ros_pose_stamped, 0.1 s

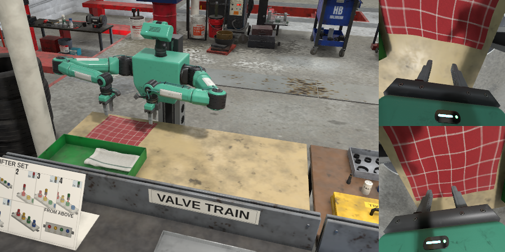R 405 -195 118, -1 -1 -100, 100 -1 -1, 47. L 405 95 116, 0 -1 -100, -100 1 0, 47. Base. Camera 1933 831 1094, -81 -27 -52, -32 95 1
right_pose: {position: {x: 0.4045, y: -0.1948, z: 0.1183}, orientation: {x: -0.711, y: -0.703, z: 0.006, w: 0.001}}
right_gripper: {position: 0.0472}
left_pose: {position: {x: 0.4054, y: 0.0955, z: 0.1162}, orientation: {x: 0.704, y: -0.711, z: 0.003, w: 0.005}}
left_gripper: {position: 0.0471}
base: {forward: 0.0000, left: 0.0000, turn_left: 0.000}

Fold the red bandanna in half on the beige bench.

right_pose: {position: {x: 0.4060, y: -0.2004, z: 0.1164}, orientation: {x: -0.711, y: -0.703, z: 0.004, w: 0.004}}
left_pose: {position: {x: 0.4067, y: 0.0899, z: 0.1161}, orientation: {x: 0.703, y: -0.711, z: 0.000, w: 0.003}}
base: {forward: 0.0143, left: -0.0433, turn_left: 0.007}
